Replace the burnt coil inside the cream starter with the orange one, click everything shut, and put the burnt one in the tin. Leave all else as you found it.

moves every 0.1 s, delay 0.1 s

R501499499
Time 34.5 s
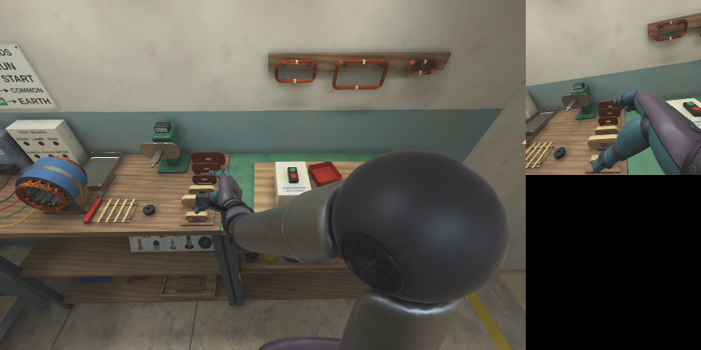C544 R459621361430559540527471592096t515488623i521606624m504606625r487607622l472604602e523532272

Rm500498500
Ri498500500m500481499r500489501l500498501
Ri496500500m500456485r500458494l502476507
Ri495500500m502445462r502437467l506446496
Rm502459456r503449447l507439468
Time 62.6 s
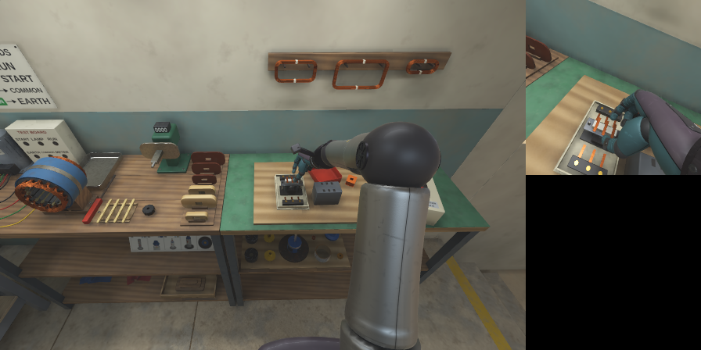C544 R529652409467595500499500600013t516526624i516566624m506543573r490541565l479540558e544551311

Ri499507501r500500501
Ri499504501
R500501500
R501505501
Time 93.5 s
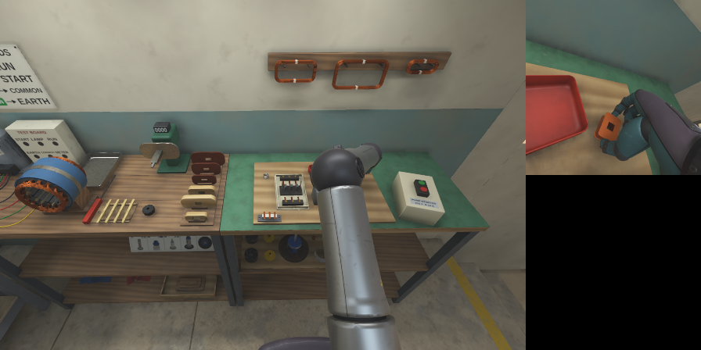C544 R592668424496600503551500586026t515518624i516574625m506544564r491541558l479540552e534578333

R482461495500499500500e479485490
R471470493500494500500r500502499l500501499
R463478491500489500500
R453485489500485500500
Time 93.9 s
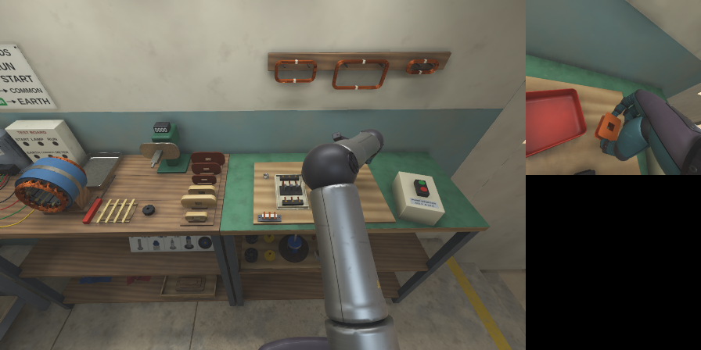C544 R587654423496600503549499587026t515518624i516574625m506545563r490542556l478541551e528572329

R445489487500484500500
R438491486500484500500e483475477
R436492486500485500500e483477477
R436492486500484500500e484479477
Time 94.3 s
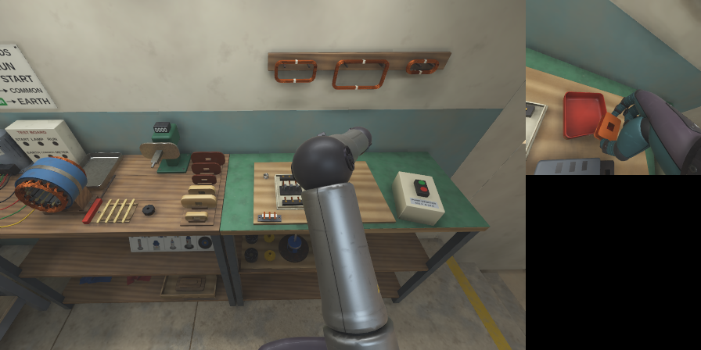C544 R569650419495600503533499594026t515518624i516574625m506545563r490543556l478542551e522563322

R437492486500484500500e485482478
R438493486499484500500e488484480
R441495486499484500500e491486483
R451500488500486501500e494491488
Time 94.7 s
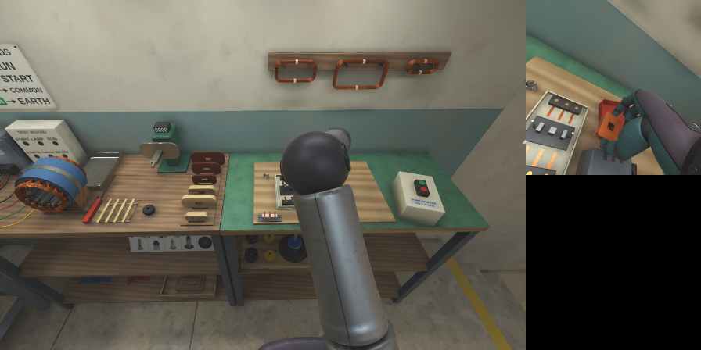C544 R547647415495600501514499599026t515518624i516574625m506545563r490543556l478542551e517556314

R461508491500488501500e497496494
R472521493
R478531495
R487534496
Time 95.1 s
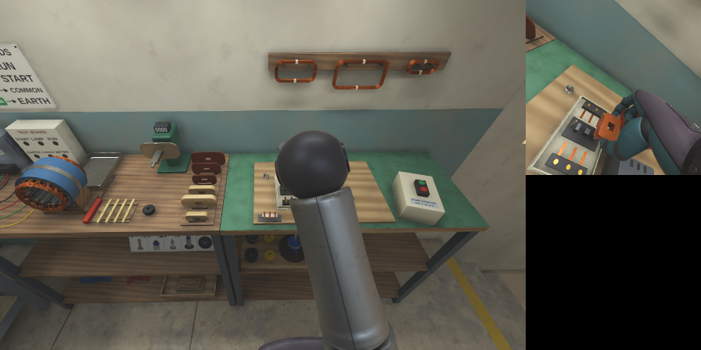C544 R531649412495600500500500600026t515518624i516574625m506545563r490543556l478542551e515554311

R494529497
R500517498
hold
hold
